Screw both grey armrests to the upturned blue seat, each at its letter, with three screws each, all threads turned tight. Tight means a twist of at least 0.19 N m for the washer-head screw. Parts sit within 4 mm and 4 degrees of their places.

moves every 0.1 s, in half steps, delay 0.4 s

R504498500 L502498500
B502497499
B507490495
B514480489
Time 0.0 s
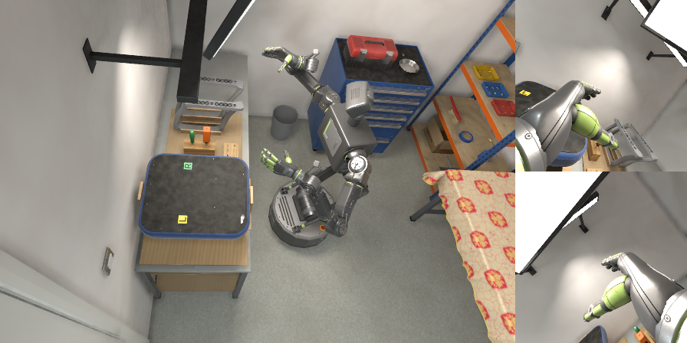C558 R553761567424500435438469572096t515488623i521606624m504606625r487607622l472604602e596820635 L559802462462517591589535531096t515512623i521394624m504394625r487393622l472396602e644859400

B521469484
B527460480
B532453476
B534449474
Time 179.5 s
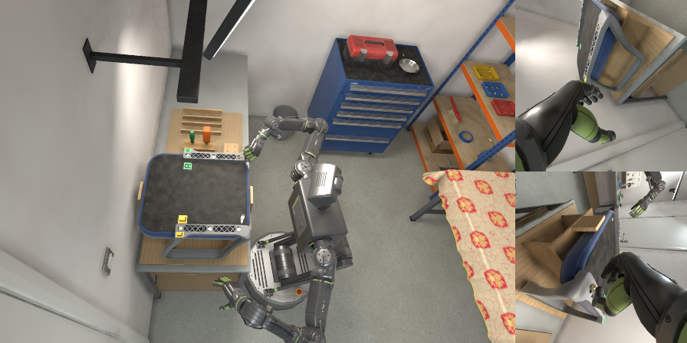C558 R530854491429571499501499400009t518530606i518564608m507544574r490540566l478539560e628838534 L509848313443581491514499401073t515497625i521409626m504409625r487409622l473408608e597844275

hold
hold
hold
hold
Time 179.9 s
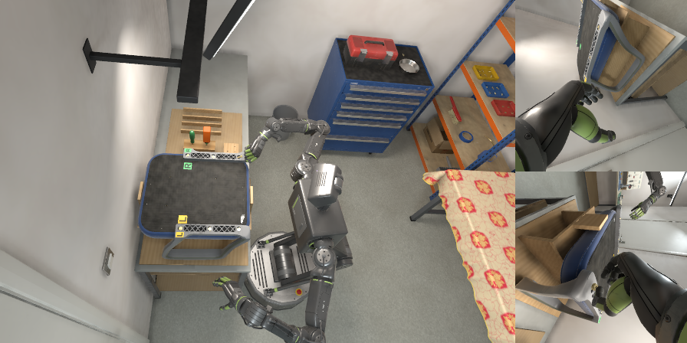C558 R530855491425566499502500400009t518530606i518564608m507544574r490540566l478539560e631841533 L509848313443581491514499401073t515497625i521409626m504409625r487409622l473408608e597844275

hold
R492504499
R486510501
R482514500
R484512501
R490508501
R498502500
hold
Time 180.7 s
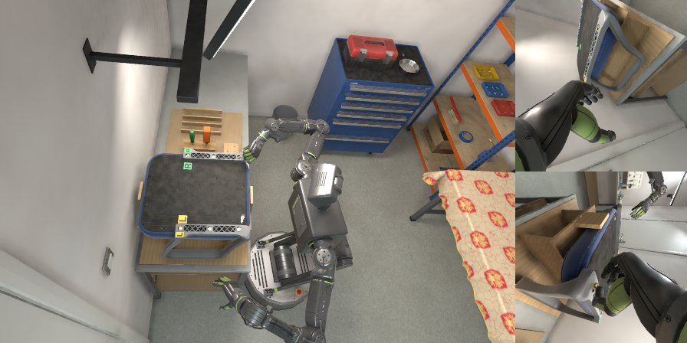C558 R528856491425566498502500400009t518530606i518564608m507544574r490540566l478539560e630840533 L509848313443581491514499401073t515497625i521409626m504409625r487409622l473408608e597844275

Rt500505500i501495500
hold
Ri501495500
Ri500495500
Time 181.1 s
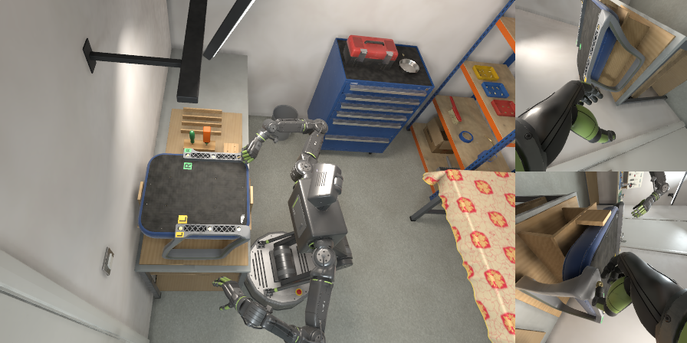C558 R526858491425566499502500400009t518530606i518564608m507544574r490540566l478539560e628840534 L509848313443581491514499401073t515497625i521409626m504409625r487409622l473408608e597844275

Ri500495500
Rt500501500i500495500
Rt500499500i500499500
Rt500501499i500498498m500500499r500500499l501500499
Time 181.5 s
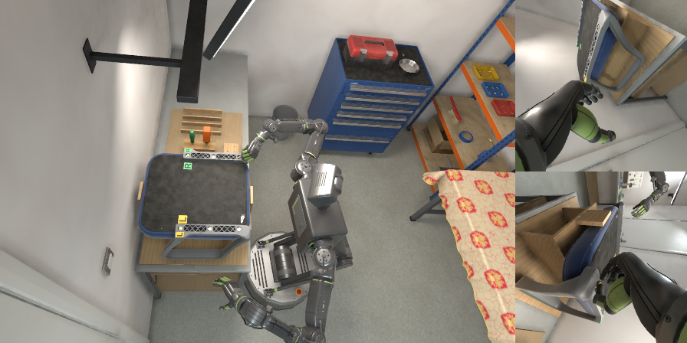C558 R526858491425566499502500400001t518535606i519559608m507544574r490540566l478539560e629840534 L509848313443581491514499401073t515497625i521409626m504409625r487409622l473408608e597844275

Rt501502498i501498498m500500497r500500497l501500497
Rt501503498i501496498
Rt500503499m500500497r500500497l500500497
Rm500500497r500500497l500500498
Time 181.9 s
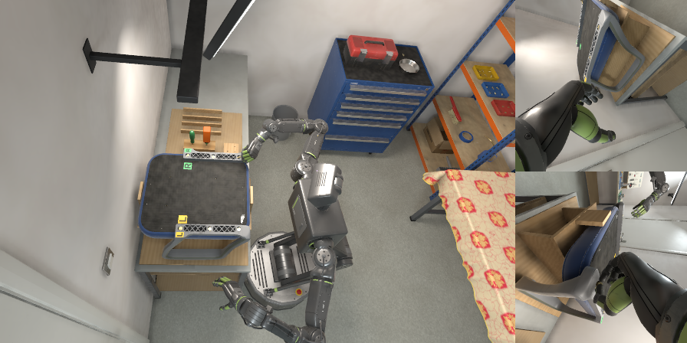C558 R526858491425566499502500400000t517534606i519555608m507544574r490540566l478539560e629840534 L509848313443581491514499401073t515497625i521409626m504409625r487409622l473408608e597844275

Rm500500497l500501498
Rm500500497r500501498l500501498
R500496500
R502490500
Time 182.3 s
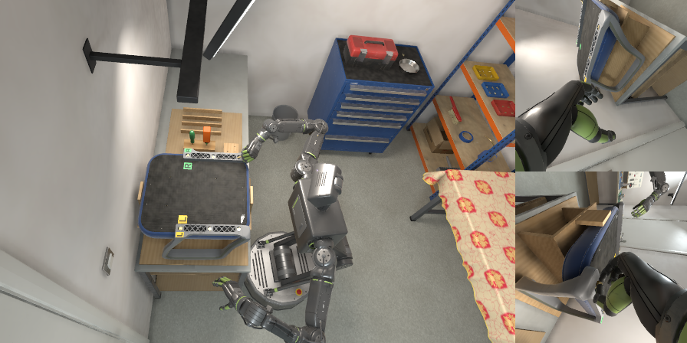C558 R526858491425566499502500400000t518534606i519555608m507544570r490540563l479539556e629840534 L509848313443581491514499401073t515497625i521409626m504409625r487409622l473408608e597844275

R506482501m500500499r499501499l500501499
R510476499
R508476499498506498500
R502482498495512493500
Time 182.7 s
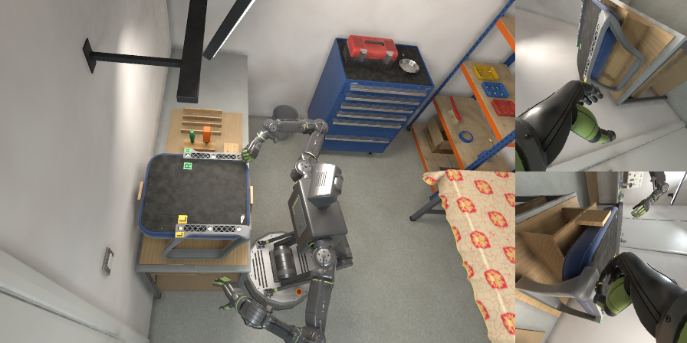C558 R526858491425566499502500400000t517534607i519555608m507544567r490541560l479540554e629840534 L509848313443581491514499401073t515497625i521409625m504409625r487409622l473408608e597844275

R496488500491518489500
R492488499489524487500
R490490499489526487500
R490490497489526487500
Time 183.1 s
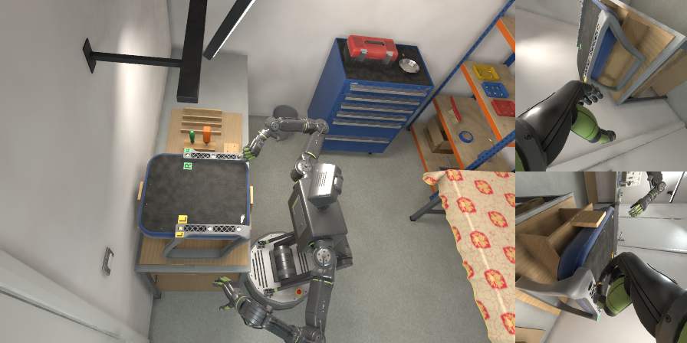C558 R528853491425567500499499400000t517534607i519555608m507544566r490542559l478541553e629840534 L509848313443581491514499401073t515497625i521409626m504409625r487409622l473408608e597844275

R492490497489526487500
R492490499487526487500
R494492499487524487500
R494494499489524487500
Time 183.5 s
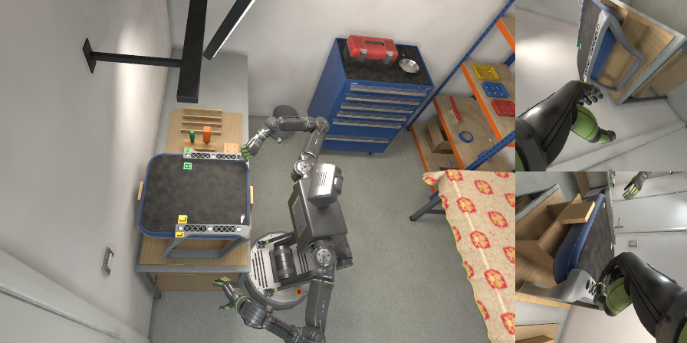C558 R526852491433574507481492402000t517534607i519555608m507544566r490542559l478541553e629836534 L509848313443581491514499401073t515497625i521409626m504409625r487409622l473408608e597844275

R494496499489526487500
R494496499489526487500
R496496500489526487500
R496498500487526487500
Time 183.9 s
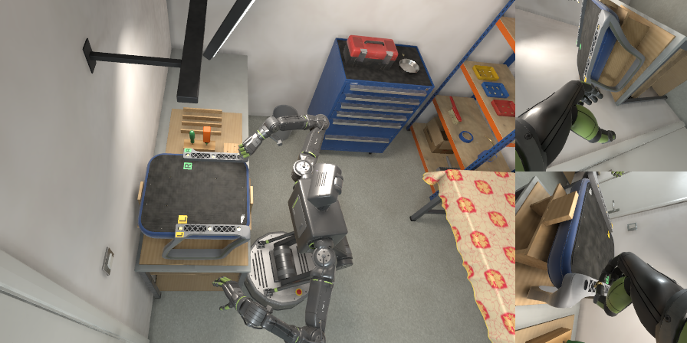C558 R525850491442581512462487408000t517534607i519555608m507544566r490542559l478541553e627830535 L509848313443581491514499401073t515497625i521409626m504409625r487409622l473408608e597844275

R496498500487526487500
R494498499489526487500
R494500499489526487500
R496500500489526487500t501504498i500497499r500500499
